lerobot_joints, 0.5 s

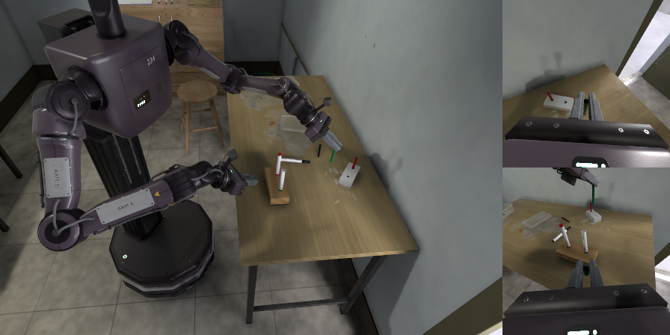R joints 25 41 -44 116 -39 -24 -125, 484 17 892, 45 70 -55, 84 -54 0, 12. L joints 29 37 -22 95 -33 -49 -116, 694 258 938, 82 -1 -57, -2 -100 0, 8. Torso joints 691. Base. Camera 748 -595 1614, -29 65 -71, 90 43 3
{"right_j1.pos": 25.2, "right_j2.pos": 40.9, "right_j3.pos": -44.4, "right_j4.pos": 116.3, "right_j5.pos": -39.2, "right_j6.pos": -24.4, "right_j7.pos": -125.3, "right_grip.pos": 11, "left_j1.pos": 29.4, "left_j2.pos": 37.3, "left_j3.pos": -22.0, "left_j4.pos": 95.2, "left_j5.pos": -32.7, "left_j6.pos": -49.4, "left_j7.pos": -116.4, "left_grip.pos": 7, "t1.pos": 691.2, "forward.pos": 0.0, "left.pos": 0.0, "turn_left.pos": 0.0}

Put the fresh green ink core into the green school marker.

{"right_j1.pos": 25.3, "right_j2.pos": 40.8, "right_j3.pos": -44.4, "right_j4.pos": 116.4, "right_j5.pos": -39.3, "right_j6.pos": -24.5, "right_j7.pos": -125.1, "right_grip.pos": 0, "left_j1.pos": 23.7, "left_j2.pos": 36.5, "left_j3.pos": -15.3, "left_j4.pos": 114.5, "left_j5.pos": -54.0, "left_j6.pos": -51.2, "left_j7.pos": -104.2, "left_grip.pos": 5, "t1.pos": 690.5, "forward.pos": -0.1, "left.pos": 0.0, "turn_left.pos": 0.0}
